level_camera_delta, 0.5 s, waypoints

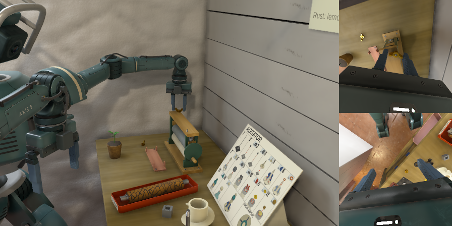R -258 400 691, 0 100 0, 42 0 91, 110. L 47 489 1449, 0 100 0, 98 0 -20, 39. Base. Camera 675, 0 33 94, 100 -1 0

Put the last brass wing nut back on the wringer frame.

R500500500 L499484500500501500509 B500500500
